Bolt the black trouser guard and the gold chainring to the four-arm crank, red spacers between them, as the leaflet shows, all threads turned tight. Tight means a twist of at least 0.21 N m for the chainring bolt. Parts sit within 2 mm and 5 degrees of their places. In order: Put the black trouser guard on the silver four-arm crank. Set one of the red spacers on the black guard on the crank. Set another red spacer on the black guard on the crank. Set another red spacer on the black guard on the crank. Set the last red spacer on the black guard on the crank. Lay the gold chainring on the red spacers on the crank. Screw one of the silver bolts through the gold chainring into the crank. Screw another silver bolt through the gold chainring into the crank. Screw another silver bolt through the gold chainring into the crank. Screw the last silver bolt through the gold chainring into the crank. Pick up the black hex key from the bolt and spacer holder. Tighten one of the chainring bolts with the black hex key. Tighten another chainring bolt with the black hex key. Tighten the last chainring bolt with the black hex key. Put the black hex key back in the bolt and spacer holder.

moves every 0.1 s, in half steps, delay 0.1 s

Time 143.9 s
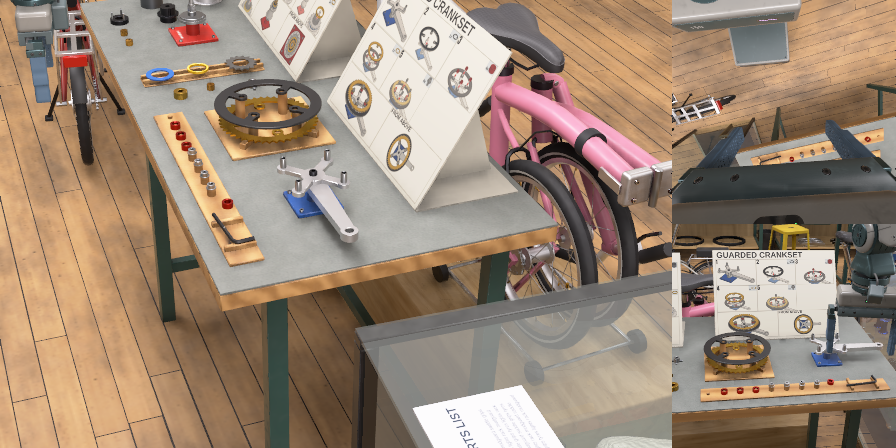C533 R395684626500600500480500598110e329599574

hold
B504500505
B515500519
B529501538
R503502503 B541502555
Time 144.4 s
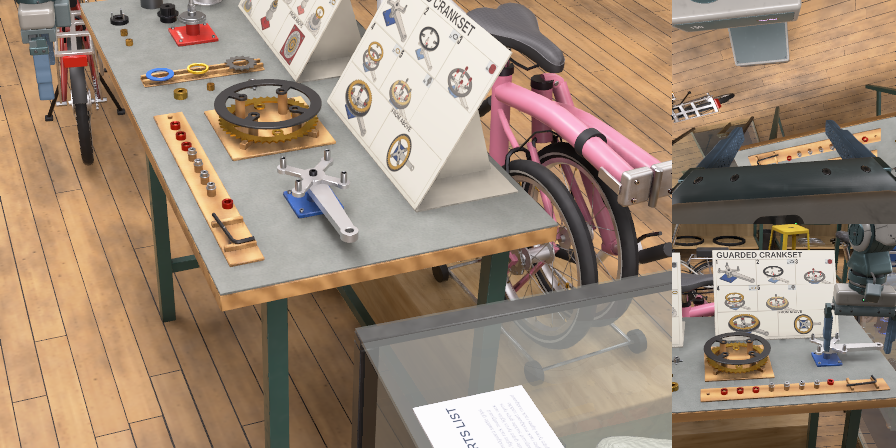C533 R398683631500600500475500597110e334599577

B549503564
B551503567
B549503563
B542502554
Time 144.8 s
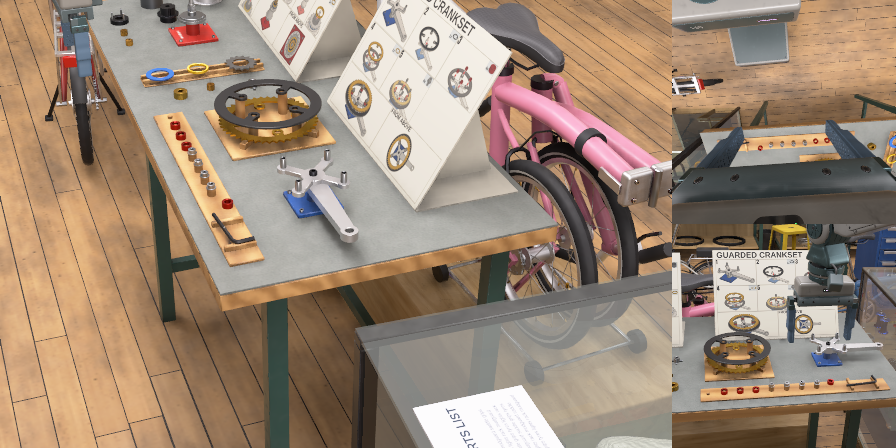C533 R404684652500600500457500590110e352599587

B531501539
B516501521
hold
R498498496
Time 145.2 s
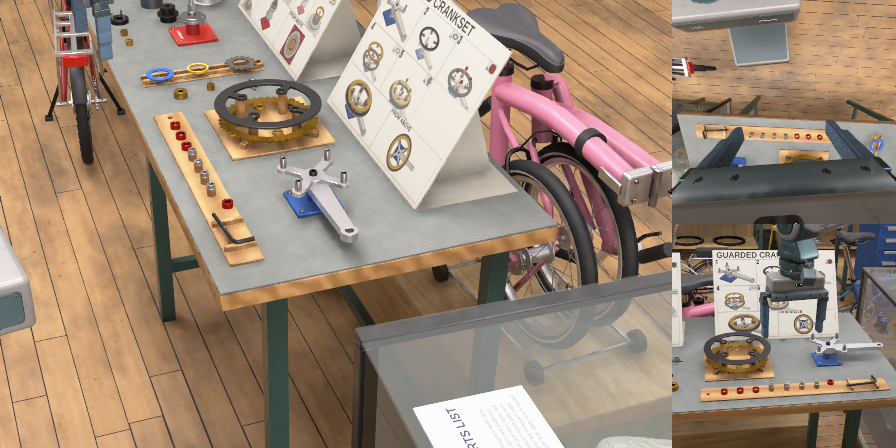C533 R406684661500600499450501587110e359599592

hold
hold
hold
hold
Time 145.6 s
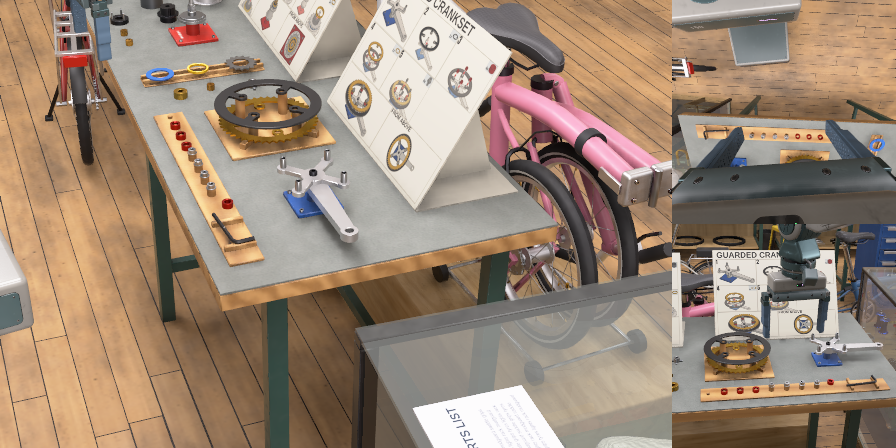C533 R406684661500600500451500587110e359599592

R513508512500496500460 B500500500
R530518527500488500460
R553532545500466500460
R568540561500444500464
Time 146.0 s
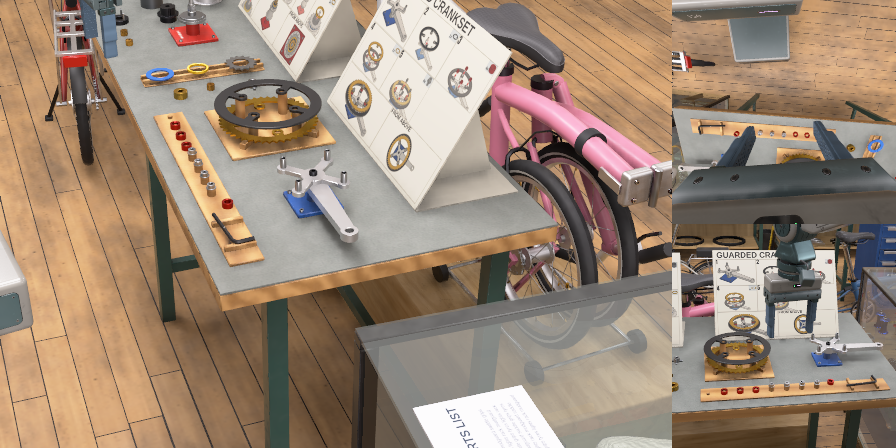C533 R411687666500600500441500581069e364600598

R575546569500430500500
R578548570500424500500
R578548570502422499500
R578548570502424499500
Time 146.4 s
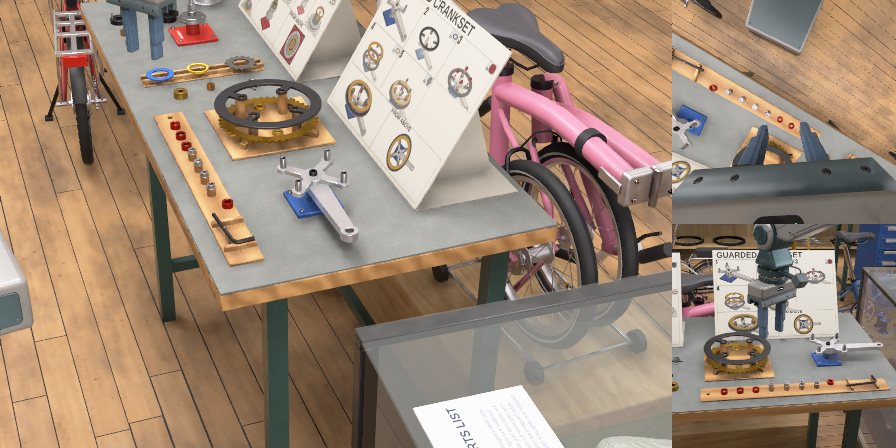C533 R427697681499600499408500540042e380606614

R578548570501424497500
R578550570501424497500
R575552567502426499500
R570556560500432500500
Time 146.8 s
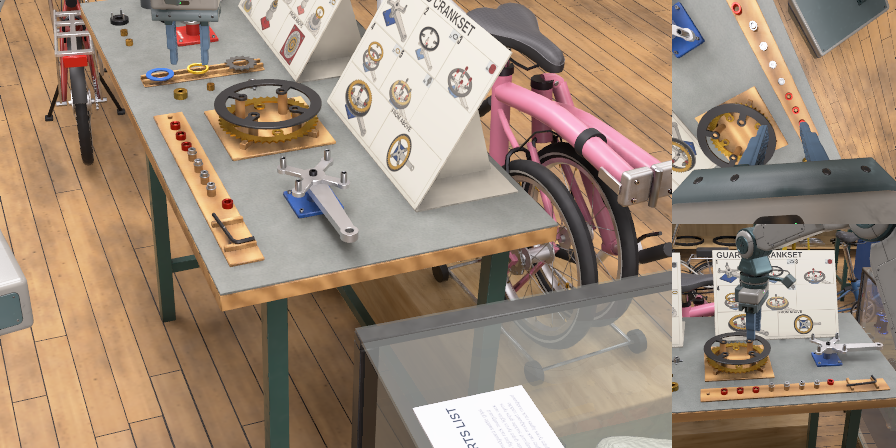C533 R443707695500600500401500487042e397618627

R556554548502450499500
R541550537502472499500
R524542521
R510536509
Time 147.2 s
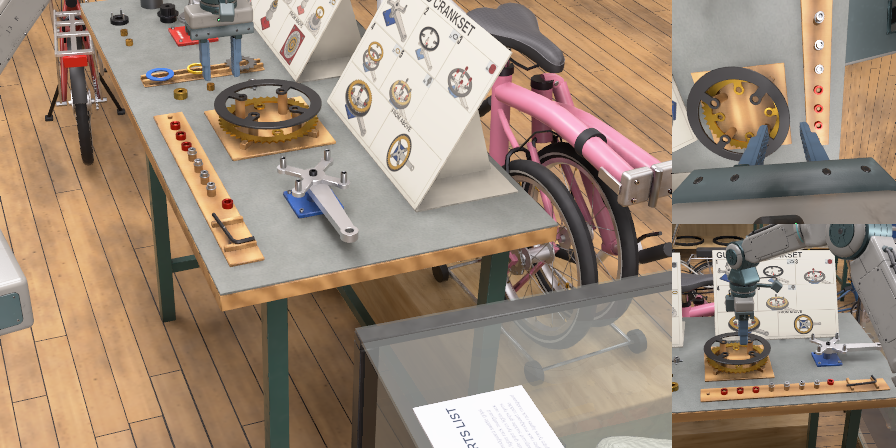C533 R452718703499600500407499463042e407629635

R502520504
hold
R500500500
hold
R499502498
R496514500
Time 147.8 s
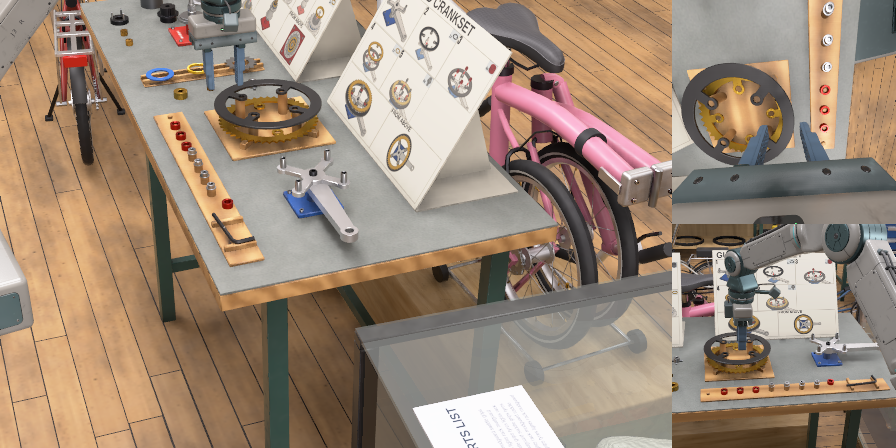C533 R452721704500600500407500463042e408630635

R494530502500498500500
R493542503
R490548502
R492542501499500498500
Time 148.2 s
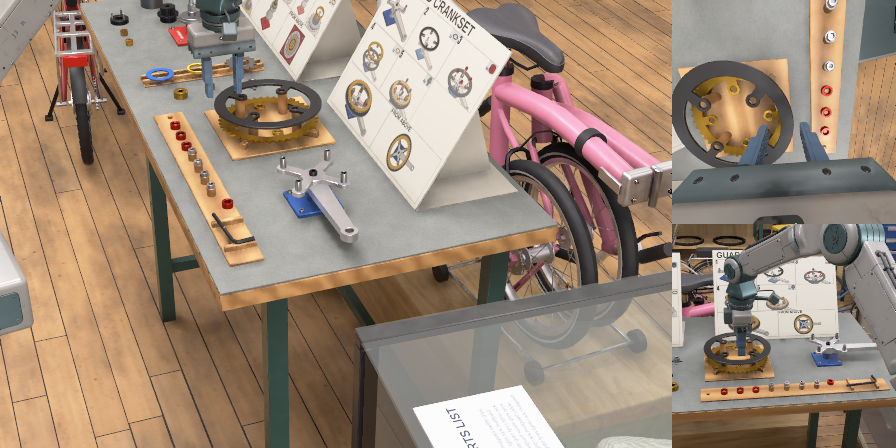C533 R451727704500600500407500463042e409632637

R496536500
R500530500
R502524499
R500514500
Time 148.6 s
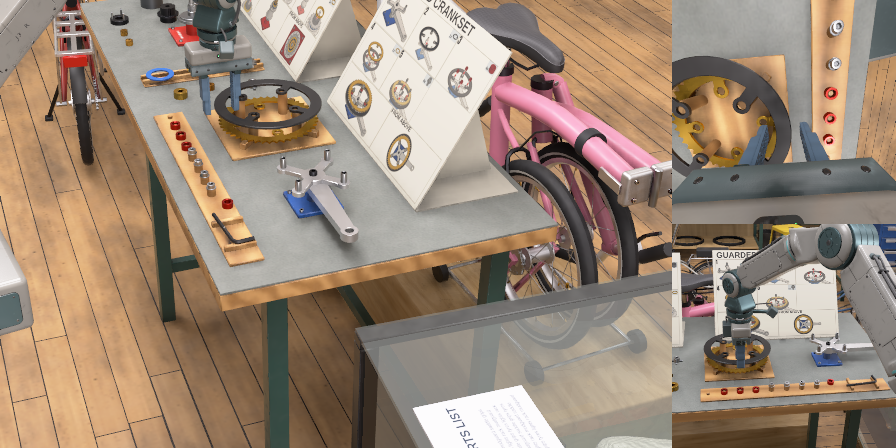C533 R450735704500600500407500463042e409635639

hold
hold
hold
R500500500500500500460
R500500500500500500460
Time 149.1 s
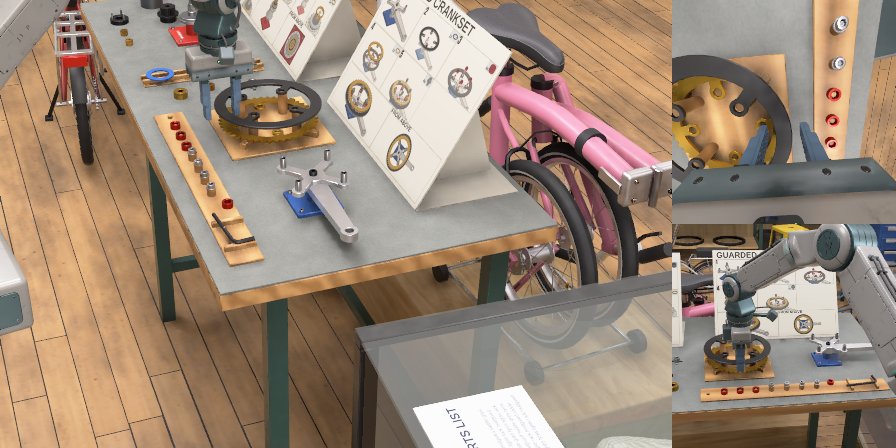C533 R450736704500600500407500463042e410635639

R500500500500500500460
hold
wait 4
R500482500
R501462497
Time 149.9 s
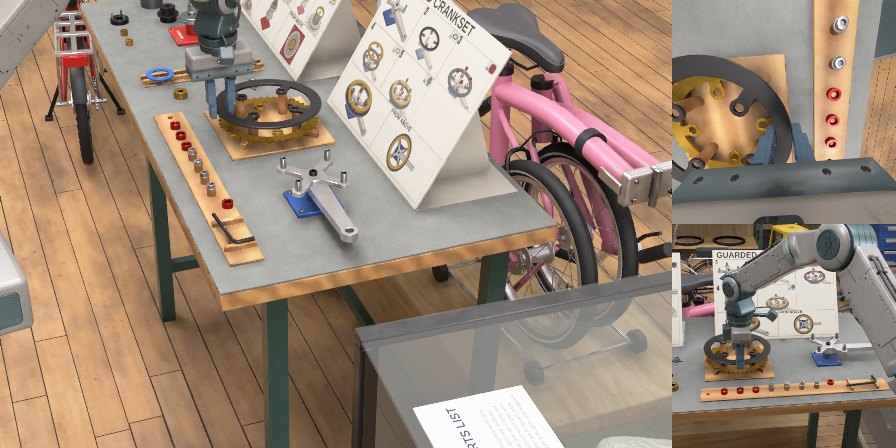C533 R450736704500600500407500463021e409635639

R502448495
R506446487
R511456469
R518468449
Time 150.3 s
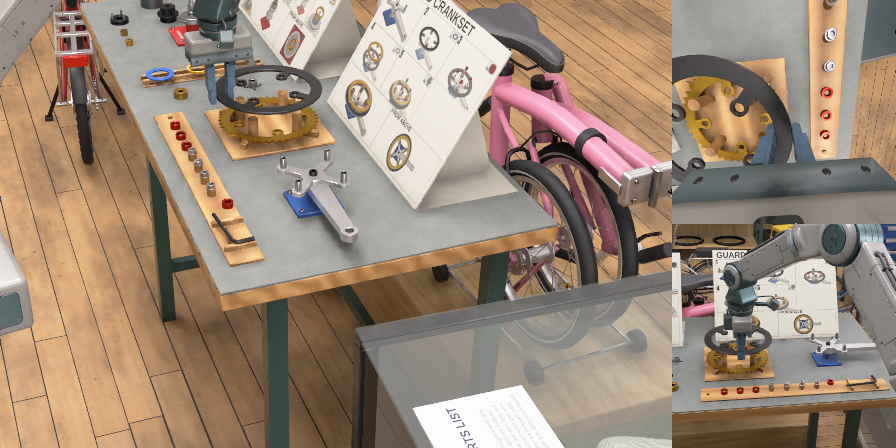C533 R451726703500600500407500463021e407630635

R524482427
R531490412
R534496404
R535498401
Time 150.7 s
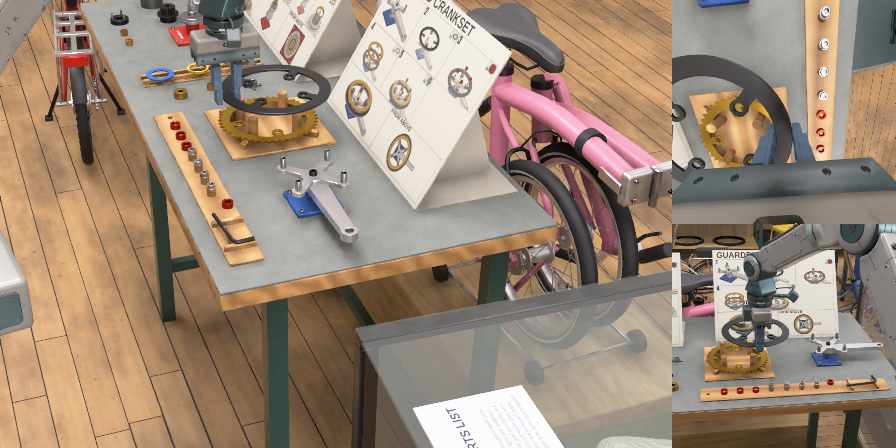C533 R457722687500600500407500463021e408623624

R535500401
R535498400
R535498400
R534498402
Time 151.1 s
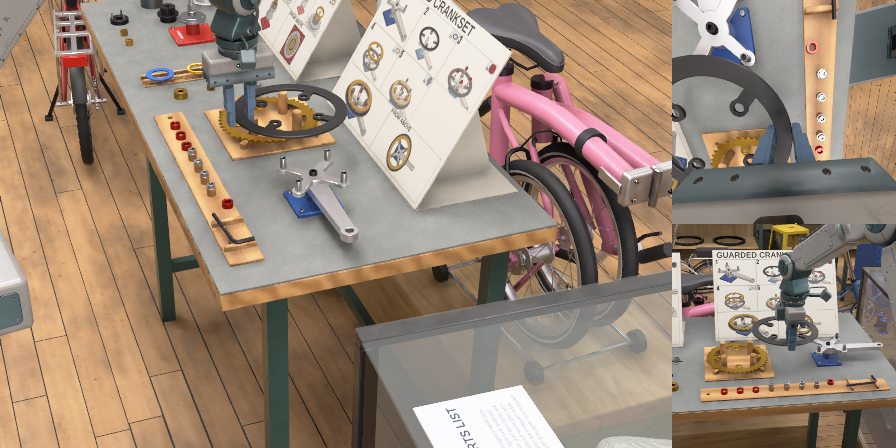C533 R464722666500600500407500463021e408619613

R534500402
R534502404
R529504417
R524506436
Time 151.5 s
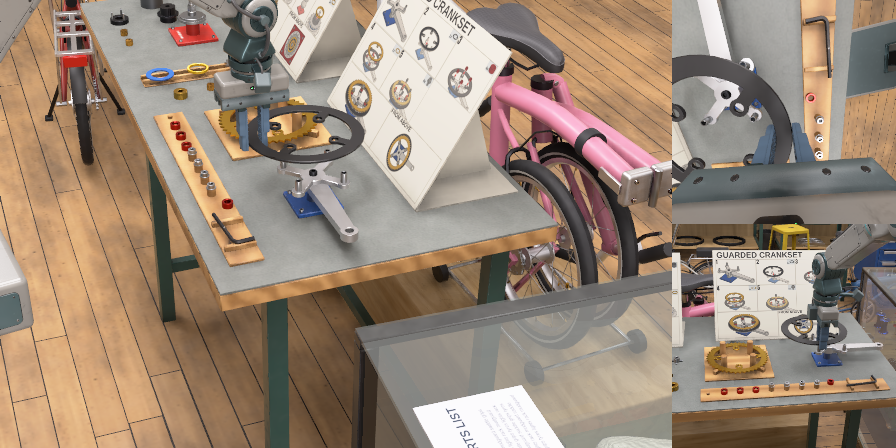C533 R471723646500600500407500463021e409617604

R513506462
R505508485
R501504497
R500502500
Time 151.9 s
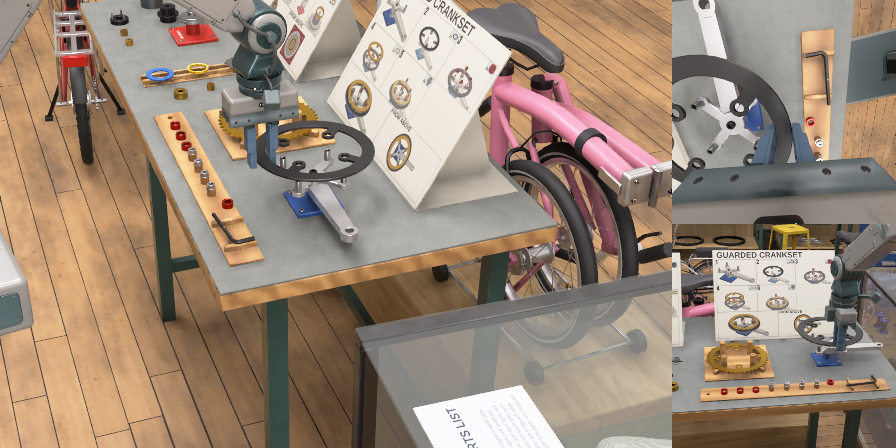C533 R474724639500600500407500463021e410618602

hold
hold
R499514503
R497528503500502500500
R499532503
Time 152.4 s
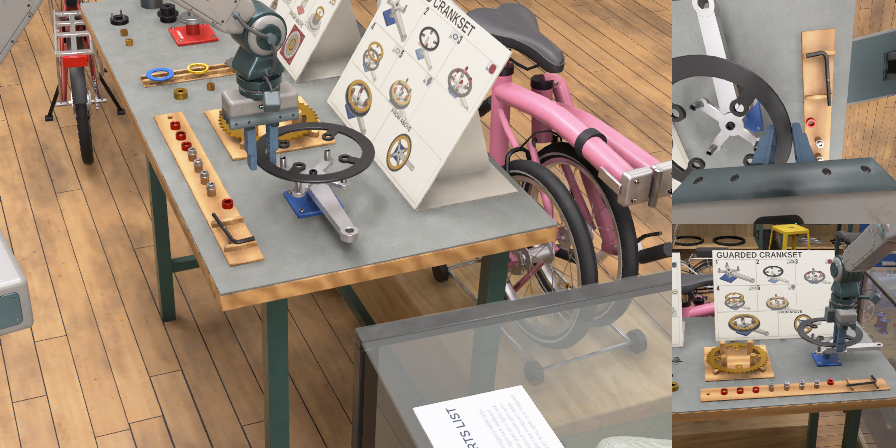C533 R474726640500600500407500463021e411618603

R501526502
R500522500
R498520501
R500520500
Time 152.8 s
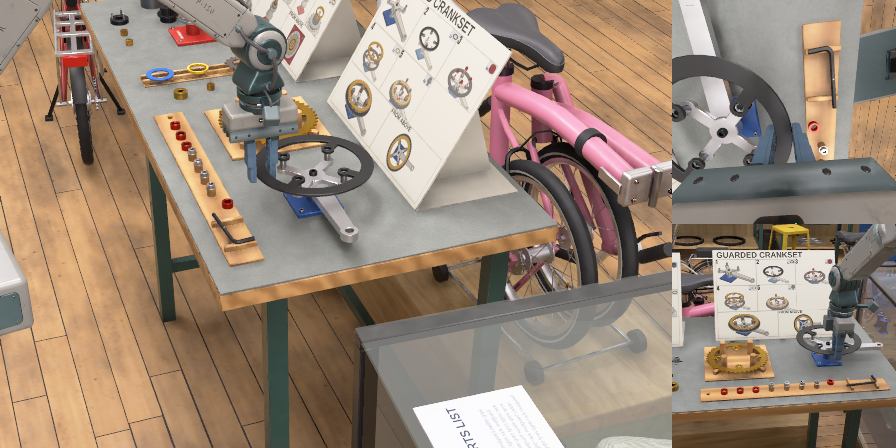C533 R474732640500600500407500463021e414620604

R500518500
R500510500
hold
hold
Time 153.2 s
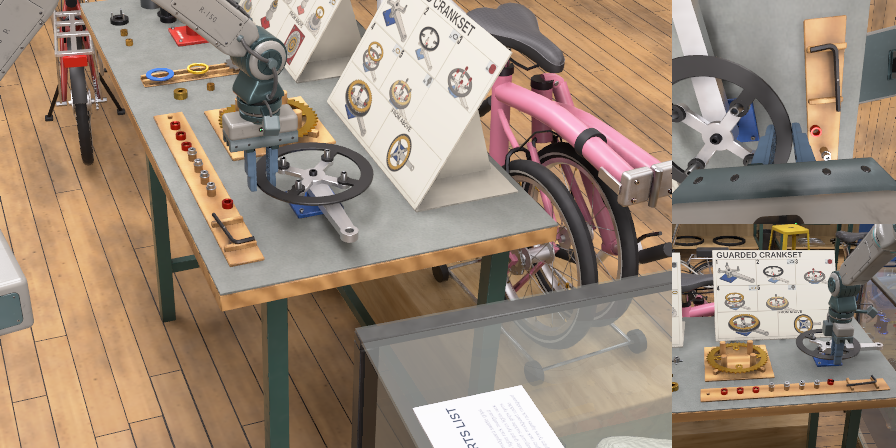C533 R474735640500600500407500463021e415621604

R500500500500500500515
hold
hold
hold
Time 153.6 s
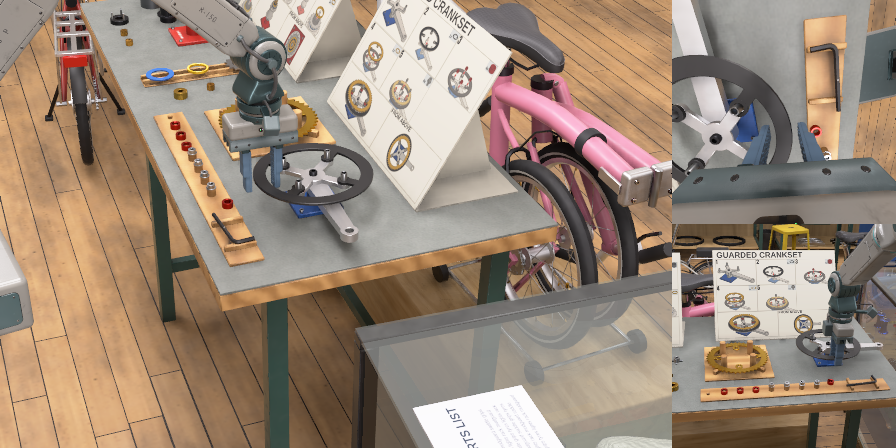C533 R474735640500600499407500463036e415621604

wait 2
R500482500500500500497
R497466499500506500500
R487456501502536499500
R474460504500570500500
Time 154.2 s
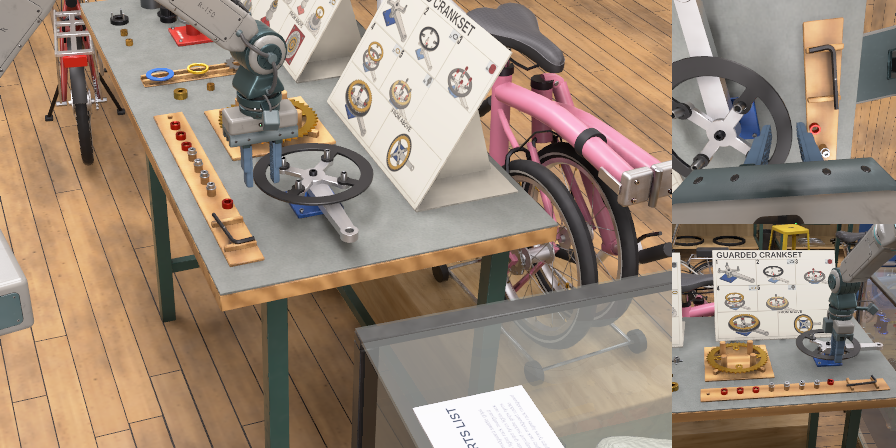C533 R473730640500600500406500467033e411619604

R462470507500594500500
R455486507500608500500
R455504505500614500500
R458518504500614500500
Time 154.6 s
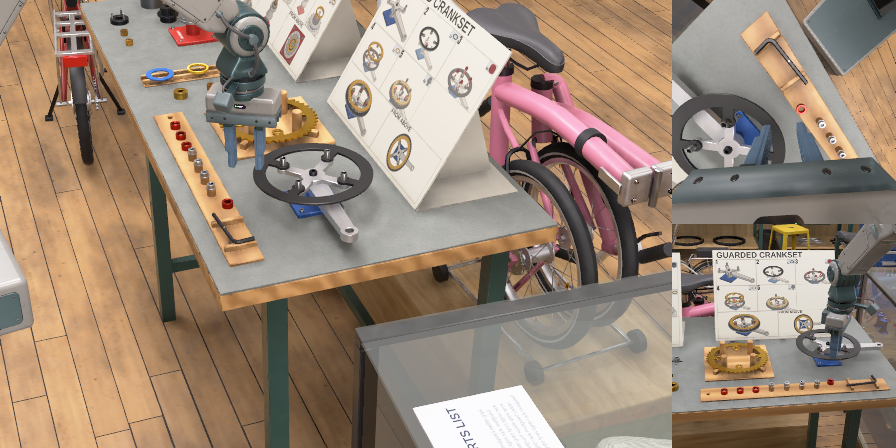C533 R465725641500600500407500536033e402614609

R469532504500612500500
R481542501502606499500
R494548500500570500500
R497544499500530500500
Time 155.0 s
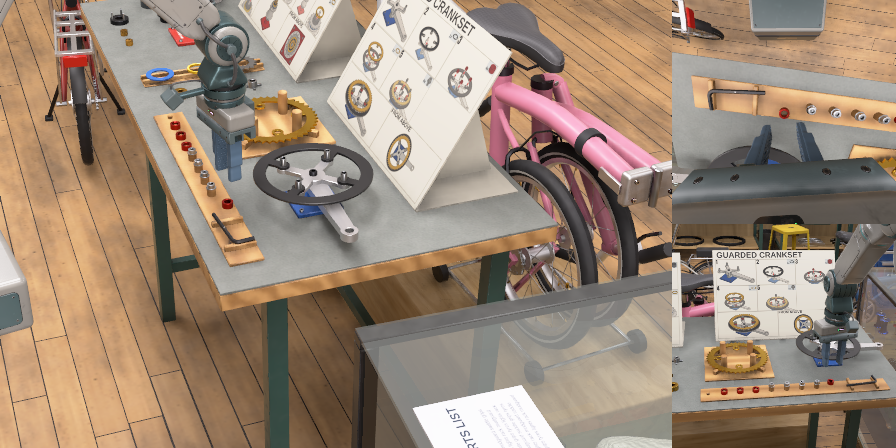C533 R459733642501600500457500591033e401615615

R500528500
R500510500
hold
hold
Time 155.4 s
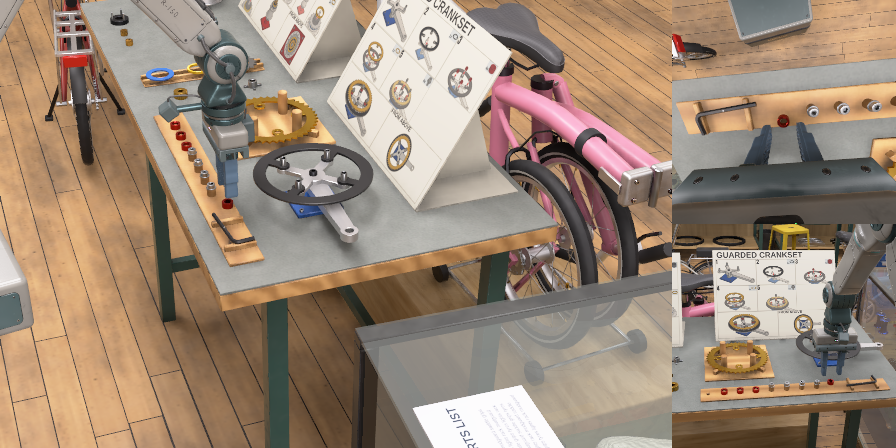C533 R459737642500600500463500593033e403617616

R499512498
R498524496
R498528496
R499524498
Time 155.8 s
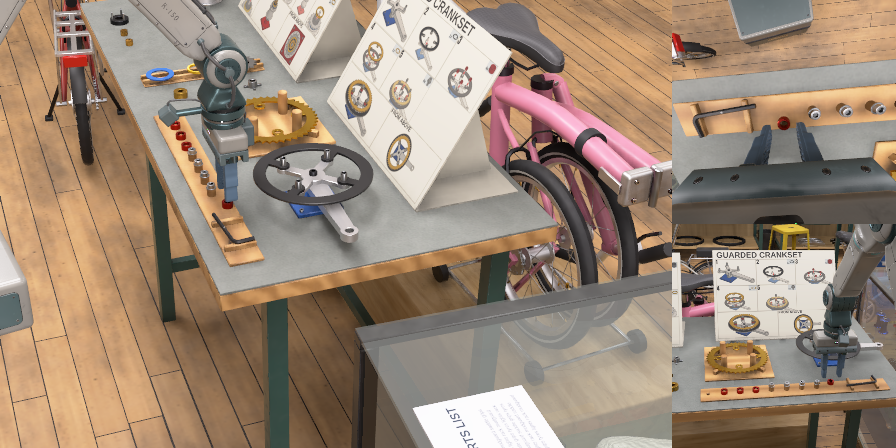C533 R459741641500600500463500593033e405618617

R500520500
R500518500
R500512500
hold
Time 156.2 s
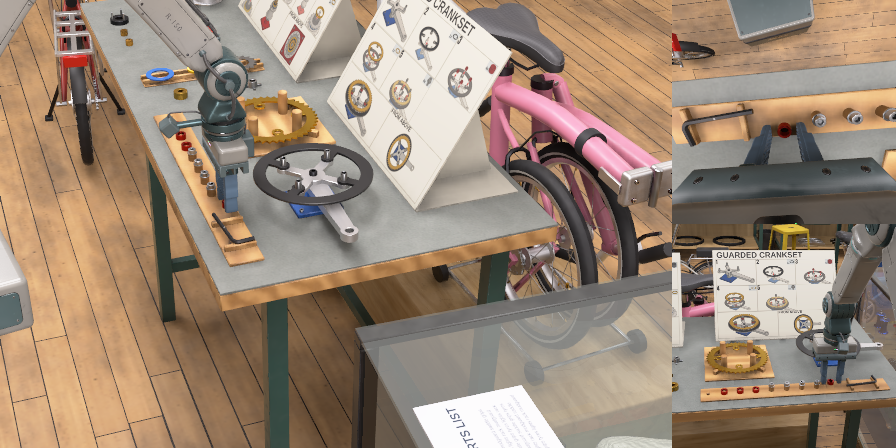C533 R459745641500600500463500593033e407620618

hold
R500500500500500500467
hold
hold
